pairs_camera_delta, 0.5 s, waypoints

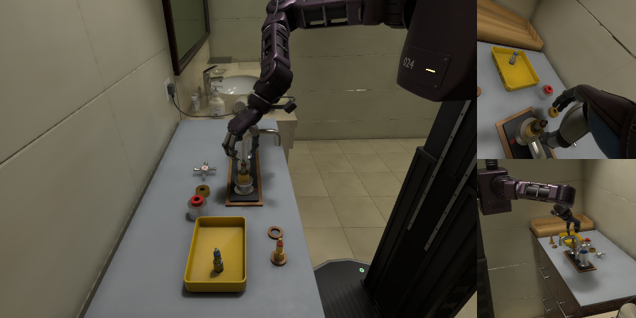R 12 -18 670, 3 84 55, -91 25 -34, 46, tips 13 10 105, 20 69 106, 6 69 105, -8 34 55, -18 33 50. Base. Camera 1321, -3 -84 -54

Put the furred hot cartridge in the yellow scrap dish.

position x=+2 y=+36 z=+24 grip=-20 thumb thumb_x=+0 thumb_y=+10 thumb_z=+0 index index_x=+0 index_y=-11 index_z=+0 middle middle_x=+0 middle_y=-11 middle_z=+0 ring ring_x=+0 ring_y=+0 ring_z=+0 little little_x=+0 little_y=+0 little_z=-1 | base forward=+0 left=+0 turn_left=+0.0
